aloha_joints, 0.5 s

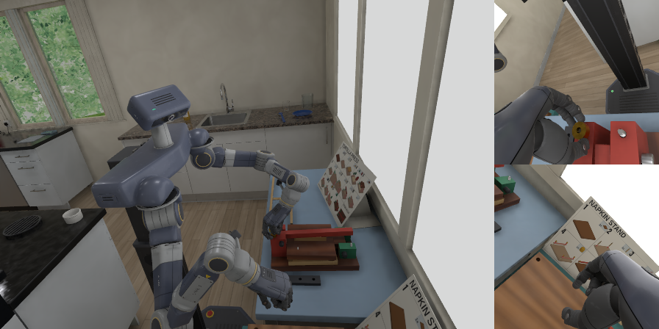R joints 73 45 -41 115 55 -105 -6, 415 -361 241, 0 0 -100, 99 17 0, 18, tips 15 24 125, 16 69 125, 7 44 74, -10 40 66, -22 39 59. L joints 23 70 -83 81 106 -94 -90, 382 32 138, 0 0 -100, 85 52 0, 22, tips 15 -30 124, 24 -67 125, 6 -67 125, -10 -43 56, -22 -42 51. Torso joints 658. Base. Camera 486 -847 887, -18 88 -43, 98 13 -13
[0.404, 1.216, -1.449, 1.411, 1.845, -1.643, -1.577, 0.23, 0.015, -0.030, 0.124, 0.024, -0.067, 0.125, 0.006, -0.067, 0.125, -0.010, -0.043, 0.056, -0.022, -0.042, 0.051, 1.275, 0.790, -0.716, 2.012, 0.953, -1.832, -0.111, 0.19, 0.015, 0.024, 0.125, 0.016, 0.069, 0.125, 0.007, 0.044, 0.074, -0.010, 0.040, 0.066, -0.022, 0.039, 0.059, 0.658, 0.000, 0.000, 0.000]

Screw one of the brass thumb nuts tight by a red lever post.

[0.783, 1.097, -1.547, 1.869, 1.429, -1.159, -0.530, 0.21, 0.015, -0.031, 0.124, 0.024, -0.067, 0.125, 0.006, -0.066, 0.125, -0.011, -0.043, 0.056, -0.021, -0.041, 0.052, 1.274, 0.789, -0.716, 2.010, 0.952, -1.830, -0.111, 0.18, 0.015, 0.023, 0.125, 0.016, 0.069, 0.125, 0.007, 0.044, 0.074, -0.010, 0.040, 0.066, -0.021, 0.039, 0.059, 0.659, 0.000, 0.000, 0.000]
